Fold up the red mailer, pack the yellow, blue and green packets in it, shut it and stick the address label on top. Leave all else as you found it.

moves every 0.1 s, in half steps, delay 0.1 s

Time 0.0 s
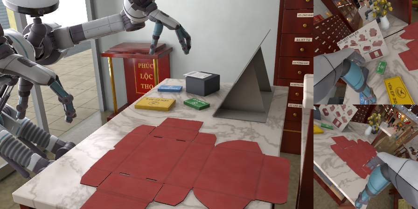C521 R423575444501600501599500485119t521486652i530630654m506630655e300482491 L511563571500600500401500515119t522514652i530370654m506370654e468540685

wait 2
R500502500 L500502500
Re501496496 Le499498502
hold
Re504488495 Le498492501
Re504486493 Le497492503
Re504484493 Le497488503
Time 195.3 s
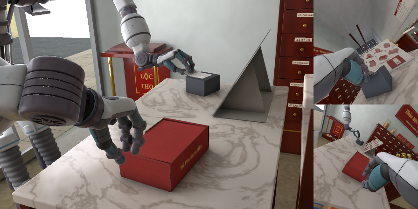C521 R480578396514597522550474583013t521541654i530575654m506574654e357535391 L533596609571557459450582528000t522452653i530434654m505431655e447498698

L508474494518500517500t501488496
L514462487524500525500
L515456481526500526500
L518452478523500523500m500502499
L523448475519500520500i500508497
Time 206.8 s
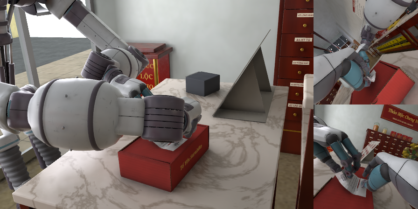C521 R513592440497586552559460570011t523543653i530575654m506574655e393548412 L492586444551582475451552569024t521466653i530422655m506422654e470577589

Rt492488501
Lt501499501
Rt492488501
L495500503t500503500i500495500m500495500
Rt492487502 L485500510t500504500
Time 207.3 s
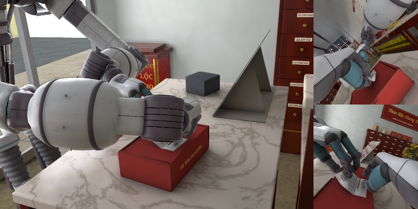C521 R513592440497586552559460570012t522542653i530575654m506574655e393548413 L491586444551582475451552570024t522466654i530422655m506422655e470578589

L474502518t500502500
L470502519t500499500
Rt491487502 L470502519e494506513
L470500519e496504514
L468502526e492508521
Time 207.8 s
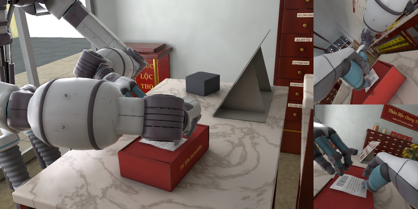C521 R513592440497586552559460570012t521542653i530575654m506574655e393548413 L484586449551582475451552569031t522468654i530417655m506417655e468580592

L460502539e488512530
Rt492487501 L467502539e490510530
L484502521
hold
hold
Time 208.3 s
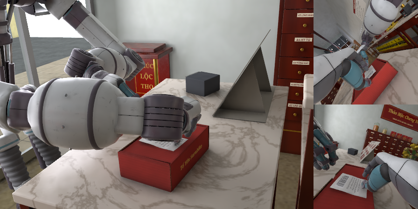C521 R513591440497586552559460570013t520541653i530575654m506574655e393548413 L475586457551582474451552569030t522467654i530417655m506417655e466582598

Rt493487502
hold
R493510502499500498500t493482502i500504501m500505500 L503496511
R481508518494500490500t493477501i500508501m500508500 L505486541
R467506530490500485500t495475501m500508500 L510480563
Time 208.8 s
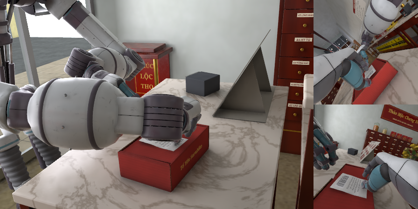C521 R512591440498586551559460570014t519541653i530575654m506575655e392548412 L476585458551582475451552570030t522467654i530417655m506417655e466582599

R455508535488500482500t499476501i500505500e423518471 L508476571e514480570
R449510536490500483500t503479501 L510474571e516476571
R447514533490500483500t506483501 L514474568500500500500e514474570
R448518531490498483500t508487502 L521476566e514470570
R450518532492498483500t510489502 L528474564e514464568
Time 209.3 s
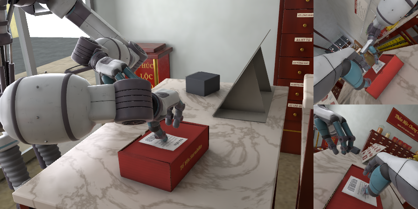C521 R503590448513590541552459575036t512527652i530583655m506583655e373551404 L478579476551582474451553569030t522467654i530417655m506417655e469576618

R457516530491500489500t511491502 L535472561e514458568
R471518517482500503500t510494502 L538472558e514454568
R482518505475500514500t510495502 L540472559
R490518497472500519500t508495502 L542474559
R493518494471500521500t505495501 L533478546
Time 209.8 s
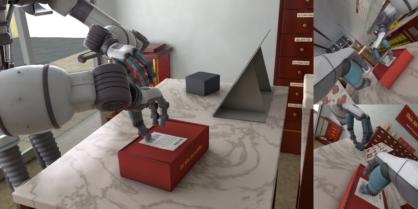C521 R494591452516595525550470581035t522527654i530583655m506583655e364548400 L487571494551582474451552569030t522467654i530417655m506417655e472565637

R494516492469500521500t503495501 L516488523
R502514486474500518500t501495501
R519512476484500512500t499496501
R533508470t497498500
R541506470t495500500
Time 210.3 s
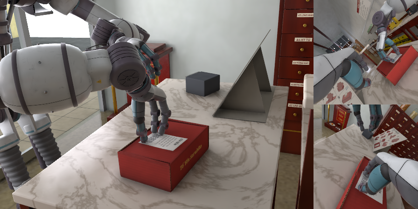C521 R494594449501600501553499585035t528527654i530583655m506583655e374540399 L490568500551582474451552569030t522467654i530417655m506417655e472559645

R546506469t494502500e540492513
R548506470500500500500t493502499
R546506467t494503499
R546508469t495503499
R538506475t496503499
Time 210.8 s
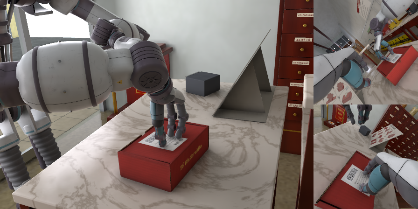C521 R506593441500600501553500585033t523529654i530583655m506583654e385538403 L491568500551582475451552569030t522467654i530417655m506417655e472559645

R518508486t499503500
hold
R499508498
hold
hold
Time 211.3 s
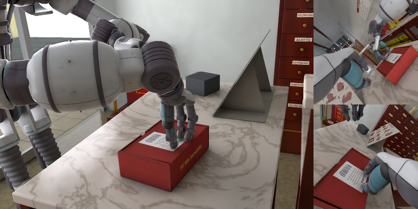C521 R511593438500600500553500585030t521533653i530583655m506583654e389538405 L490568500551582475451552569030t522467654i530417655m506417655e472559645

R499474498i500501500m500501500 Li500499500m500499500
R492442492t499496499i500505500m500505500 Lt500504500i500496500m500496500
R470430475t501492500i500508500m500508500e471466471 Lt500507500i500492500m500492500
R442446461t501489500i500510500m500510500e448470463 Lt500510500i500490500m500490500
R425462448t501488500i500511500m500511500 Lt500511500i500489500m500489500
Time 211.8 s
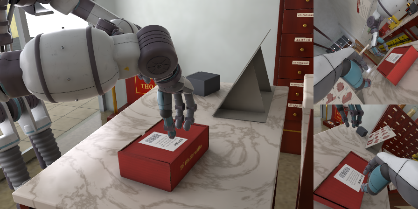C521 R509583436500600500552500585037t520530653i530587655m506587654e386533401 L491568500551582474451552569037t522471654i530413655m506413655e472559645

R420468443t501488500i500511500m500511500 Lt500512500i500489500m500489500
R419474440t500490500i500509500m500509500 Lt500510500i500490500m500490500
R417476440 Lm500494500
R417476440t500497500e422476473
R419472440m500501500
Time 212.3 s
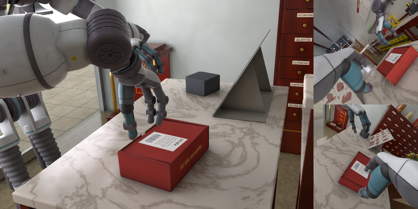C521 R486573418501600500553499585068t521513653i530603655m506602654e361527390 L491568500551582474451552570069t521486654i530397655m506397655e472559645

R417472440
R422476445
R453488466
R484498489
hold
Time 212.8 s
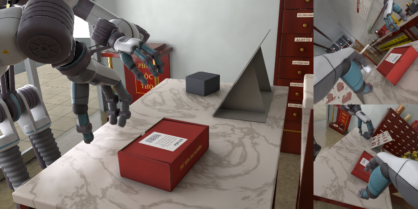C521 R468567405501600500553499585069t521513653i530603655m506603654e347523386 L490568500551582474451552570069t521487654i530397655m506397655e472559645

hold
R500500500499500502500
hold
L496500499
hold
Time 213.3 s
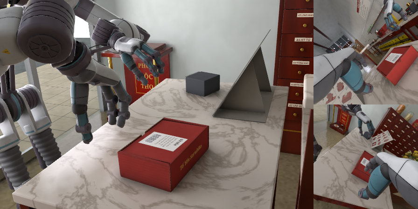C521 R468567405500600500553500585069t521513653i530603655m506603654e347523386 L491568500551582475451552569070t521487654i530397655m506397655e472559645

R502502501
hold
hold
hold
hold
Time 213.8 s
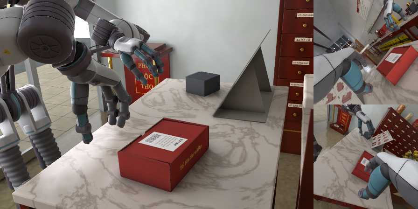C521 R469567406500600500553500585069t521513653i530603655m506603654e347523386 L491568500551582475451552569070t521487654i530397655m506397655e472560644

hold
hold
hold
hold
hold
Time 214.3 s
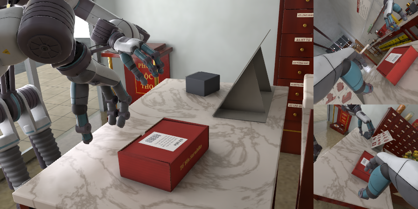C521 R468567406500600500553500585069t521513653i530603655m506603654e347523386 L490568500551582475451552569070t521487654i530397655m506397655e472560644

done
